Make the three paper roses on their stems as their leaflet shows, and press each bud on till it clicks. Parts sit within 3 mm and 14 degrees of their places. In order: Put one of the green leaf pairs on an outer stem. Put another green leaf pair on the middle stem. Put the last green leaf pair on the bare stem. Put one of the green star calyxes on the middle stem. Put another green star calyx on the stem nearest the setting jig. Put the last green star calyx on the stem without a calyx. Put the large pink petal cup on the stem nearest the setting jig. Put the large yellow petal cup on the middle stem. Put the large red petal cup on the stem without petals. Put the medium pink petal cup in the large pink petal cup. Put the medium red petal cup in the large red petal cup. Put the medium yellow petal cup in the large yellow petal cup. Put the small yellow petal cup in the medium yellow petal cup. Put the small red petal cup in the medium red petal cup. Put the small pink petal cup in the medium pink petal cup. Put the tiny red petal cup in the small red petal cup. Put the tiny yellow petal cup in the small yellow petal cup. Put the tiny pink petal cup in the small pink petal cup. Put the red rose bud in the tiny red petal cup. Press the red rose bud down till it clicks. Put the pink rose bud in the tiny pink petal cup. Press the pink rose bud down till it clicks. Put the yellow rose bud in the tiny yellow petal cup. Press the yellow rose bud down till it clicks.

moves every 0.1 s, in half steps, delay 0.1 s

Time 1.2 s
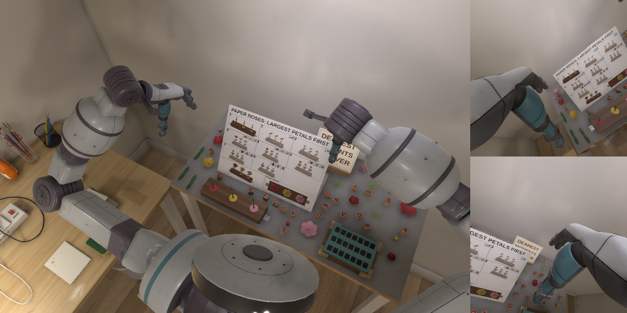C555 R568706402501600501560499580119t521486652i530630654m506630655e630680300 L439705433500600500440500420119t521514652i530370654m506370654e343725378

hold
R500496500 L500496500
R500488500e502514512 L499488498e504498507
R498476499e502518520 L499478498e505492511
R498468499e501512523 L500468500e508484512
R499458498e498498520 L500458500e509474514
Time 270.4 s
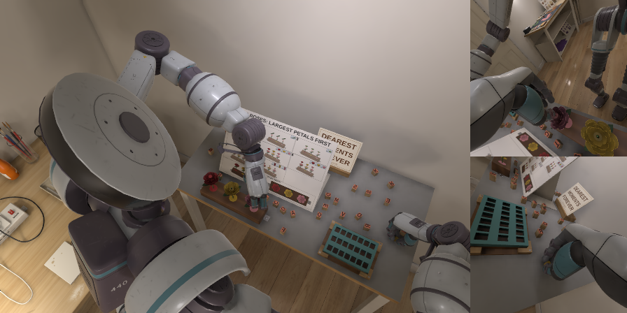C555 R622792359501600500454500589003t521545653i533567654m509570654e574721249 L499763387500600501470499595014t521459653i533424655m509425655e415680485

hold
hold
Lt501502501
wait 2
R504500501 Lt501503501
hold
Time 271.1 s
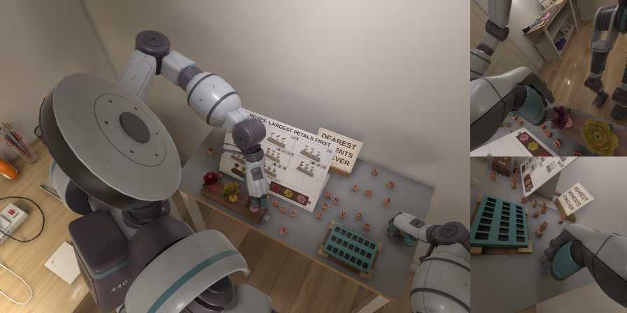C555 R622792359500600500454500589003t521545653i534567655m509570654e574721249 L499763387499600502470498595013t521458653i533424655m509425655e416680485

hold
R501500503
hold
R501496503 L497512501t502507501i500497499m500496499
R502488501 L497500501t502511501i500494499m500493499
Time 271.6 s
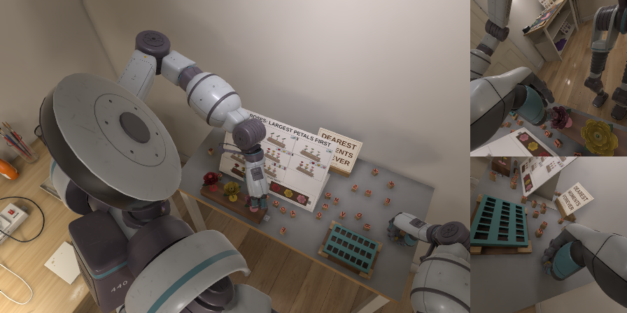C555 R623792359500600500454500589003t521545653i534567655m509570654e574721249 L499763387499600502470498595014t521459653i533424655m509425655e416680485

R495476503 L489486513496498499500t502517501i500490500m500490500
R484462505500498500500 L473468533496496499500t501520500i500489500m500489500
R453452515500496500500 L448460559498494499500t499511499i500489500m500489500e396474505
R419450525500494500500 L426466582500490500500t499504500i500492500m500492500e360474500
R389458532500492500500e498484474 L413478596500488500500t499499500e334480488
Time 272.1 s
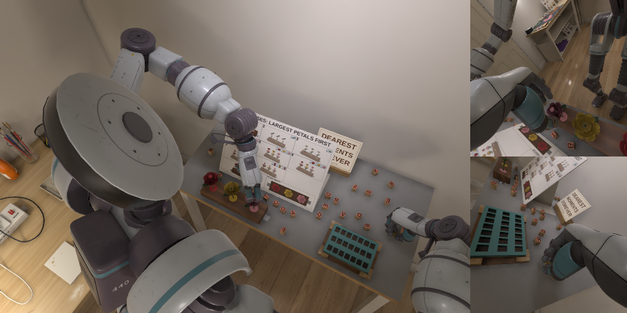C555 R617784361501600500453500588003t521545653i534567655m509570654e574718247 L493757395500600500467500594049t522479653i533410654m509410654e404677486

R378464535500492500500 L409486603499486502500e326486474
R375464538499490502500t499508498i499498498 L411488604499486502500e336486461
R373474536499488502500t499509497i499497498m500495498 L409492601501486503500
R375474536501488503500 L411492602501484503500
R373476536501488503500t500509498 L409492601501484503500
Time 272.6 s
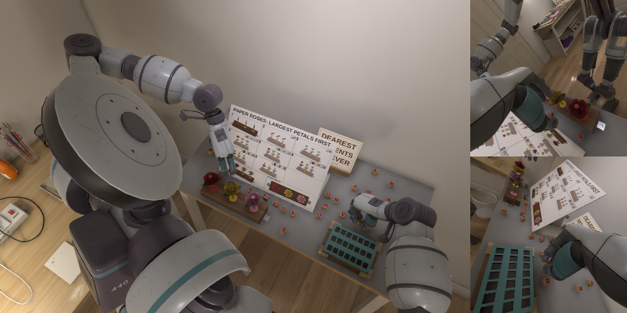C555 R586775370502600500445501584002t521546653i533567654m509570654e574716243 L469753421501600500455500590050t522477653i533407654m509407654e361674478

R373476537499486502500 L409494603501484503500
R373474537499486502500 L410496606501486503500
R375474538501486503500e506516540 L413498603501488503500
R375476538501488503500t500507498i499498500m499495498e506518546 L419500598501490503500
R375476536499488502500t500508498m499494498e506522554 L432504581501492503500
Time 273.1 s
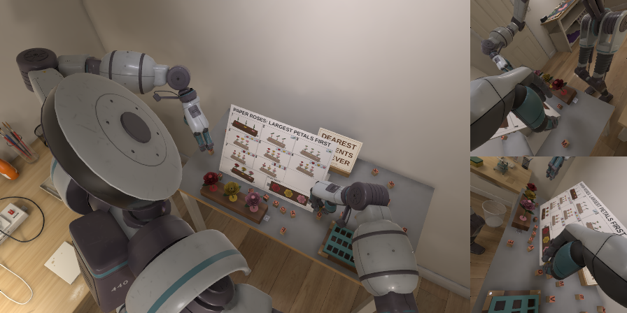C555 R553768380502600501436501577002t521546653i534567654m510570655e575720249 L446751446501600500444501583050t522477653i533407654m509407654e330672460

R373474536499486502500t500507498m499495498 L452508558501494503500
R375474536499486502500t500508498i500497499 L475510534
R375476538499486502500t499507498 L491506514
R375474538499488502500t499505498i500498499
R373472537501488503500
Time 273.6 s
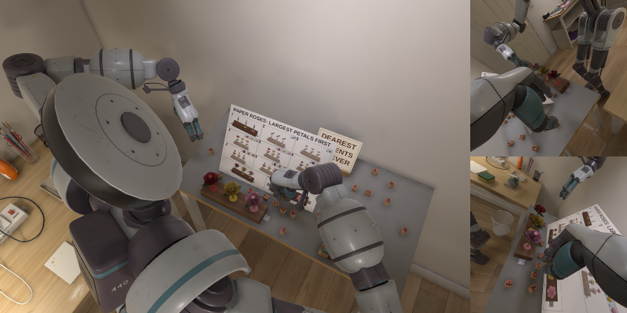C555 R521762389501600500428501569002t521546653i534567654m509570655e576727267 L437753457500600500442500581050t522477653i533407654m509407654e322671454

R372476535502488501500
R372480535500488500500m500496498
R377486537500490500500
R387496533499492502500e473526600
R411508524 Le498506499
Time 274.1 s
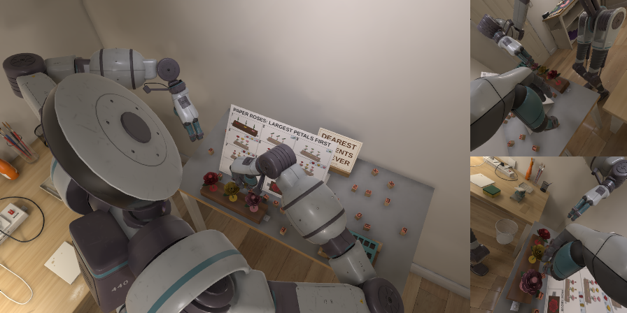C555 R489757399502600500422501562003t521545653i534567654m509570655e572735294 L437753457500600501442499581050t522477653i533407654m509407654e322671454

R445518514502498501500t500507498m500495498
R475524505502498501500t500508498
R496516501t500507498
R500512500t499506498m499496498
hold
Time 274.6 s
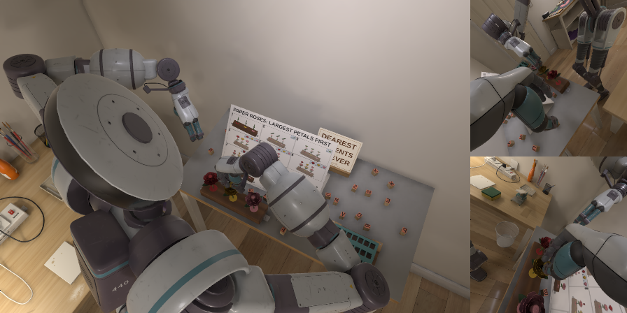C555 R479761401501600500420501560003t521545653i534567654m509570655e567741304 L437753457500600501442499581050t522477653i533407654m509407654e322672454

hold
R500500500
hold
hold
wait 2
R498500499
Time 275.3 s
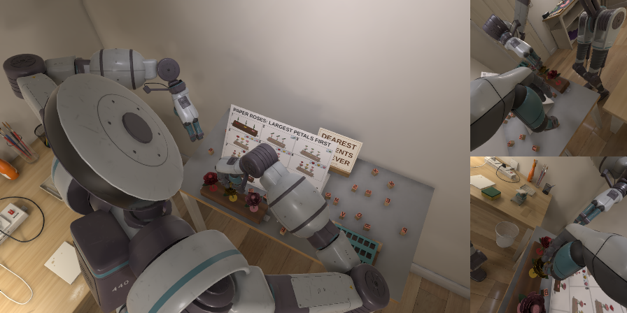C555 R478761401501600501420500560002t521545653i534567654m508570655e567741304 L437753457500600501442499581050t522477653i533407654m509407654e322672454

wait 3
R500504500
R498508499
R498510499
R500508500
R500508500
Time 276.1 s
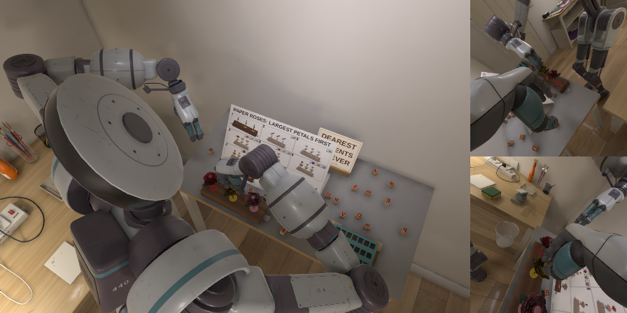C555 R478762401501600501420500560002t521545653i534567654m508570655e567742303 L437753457500600501442499581050t522477653i533407654m509407654e322672454

R501508498
hold
hold
hold
Rt500505499
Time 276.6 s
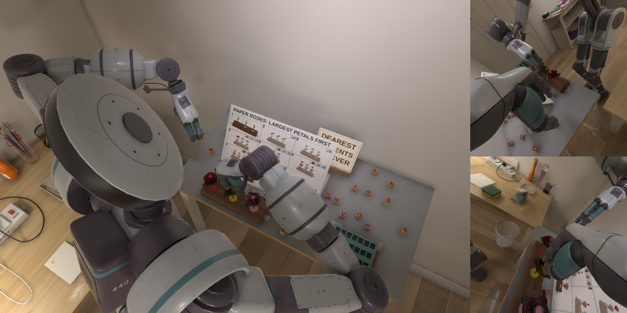C555 R478764401501600501420500560002t521545653i534567654m508570655e566742303 L437753457500600501442499581050t522477653i533407654m509407654e322672454

Rt500502499i500499500m500498499
Rt500500499i500501500m500501500
Rt500499500
Ri500501500m500501500
Rt500499500i500501500m500501500
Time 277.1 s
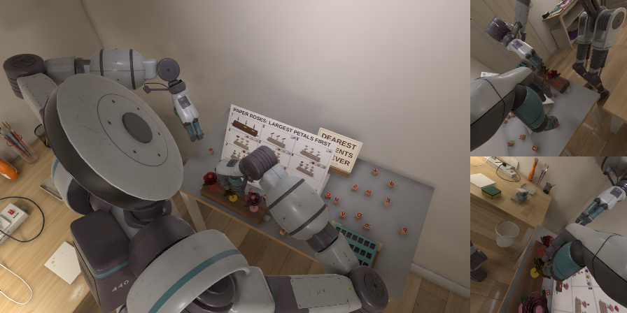C555 R478764401501600501420500560005t521544653i534568654m508571655e566742303 L437753457500600501442499581050t522477653i533407654m509407654e322672454

Rt500499500i500502500m500502500
Rt500497500i500505500m500504500
hold
Ri500504500
Ri500503500
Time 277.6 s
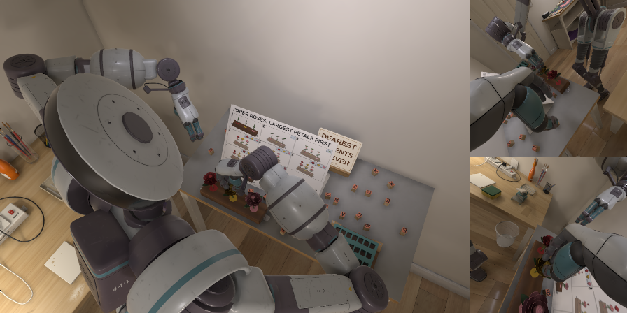C555 R478764401501600501420500560012t521541653i534572654m508574655e566742303 L437753457500600501442499581050t522477653i533407654m509407654e322672454

R500498500
R500496500
R499490502
R499486502
R494484506
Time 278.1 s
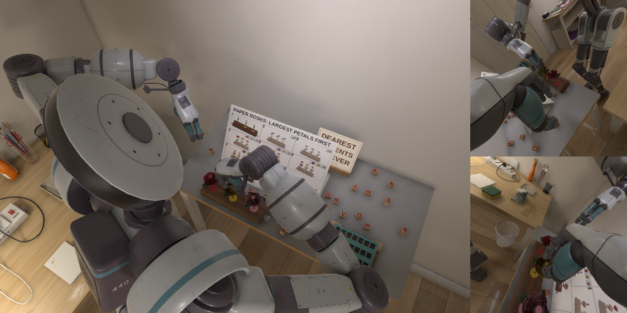C555 R478763401501600501420500560014t521541653i534575654m508575655e567742303 L437753457500600501442499581050t522477653i533407654m509407654e322672454

R488488511
R484492518m501500500
R483498522
R486504519
R493506508
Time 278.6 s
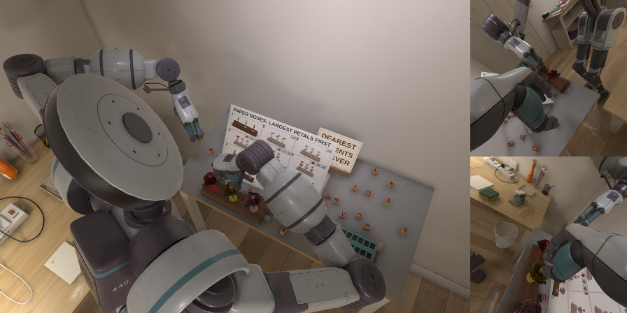C555 R475760404501600501420500560014t521541653i534575654m509575655e566741309 L437753457500600501442499581050t522477653i533407654m509407654e322672454

R497510501
R501512498
R501514498
R503518499
R502520501
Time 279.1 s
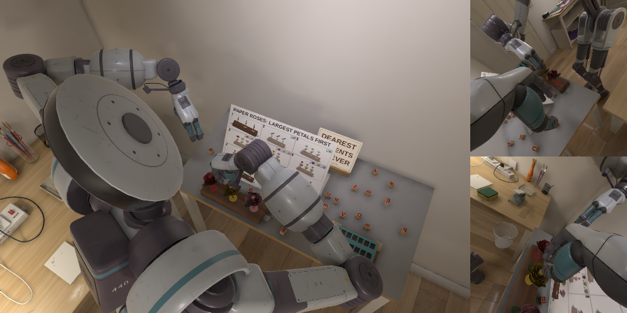C555 R474762405501600501420500560013t521542653i534575654m509575655e565742310 L437753457500600501442499581050t522477653i533407654m509407654e322672454

Rt501498501
hold
Rt501497502
R500518500
Rt501496502
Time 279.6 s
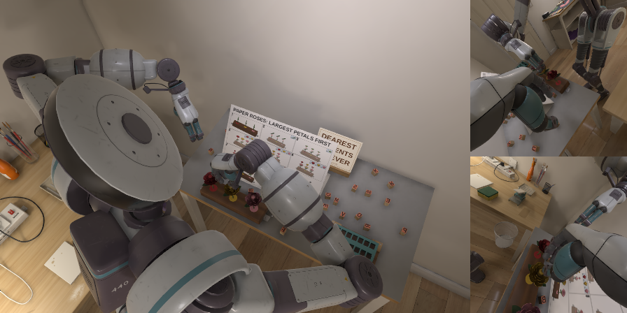C555 R474762405502600500420501560012t521543653i534575654m509575655e565742310 L437753457500600501442499581050t522477653i533407654m509407654e322672454

hold
R500512500t501491501i500504500m500504500
R500500500t501486501i500507501m500507500
R516482490t501481501i500510501m500510500
R541460475501502503500t501479500i500511500m500511500
R571450455501506503500t500489499i500511500m500511500
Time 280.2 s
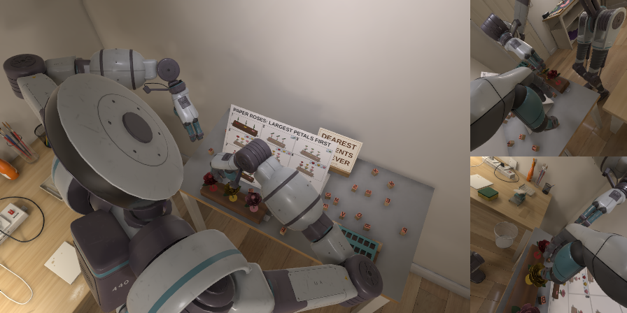C555 R475761405501600500420501560030t522531654i534582655m509582655e565742310 L437753457500600500442499581050t522477653i533407654m509407654e322672454

R595456438500508500500t499497499
R611466428500508500500t499502500
R615472427498508499500
R615476427498510499500
R615478427498510499500e519436361
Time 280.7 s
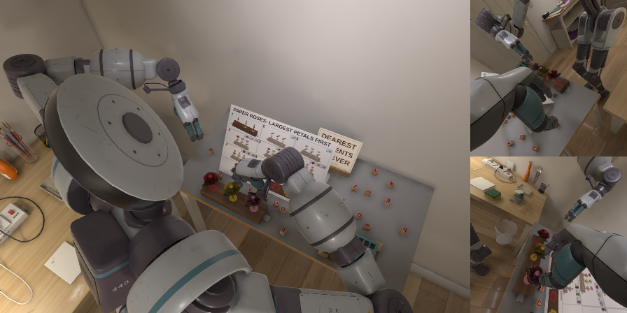C555 R499750390501600501424500565050t521522653i534593655m509593655e576731284 L437753457500600501442499581050t522477653i533407654m509407654e322672454

R611484428498508499500
R601488433498506499500
R577498449497506501500
R551502470
R525506487
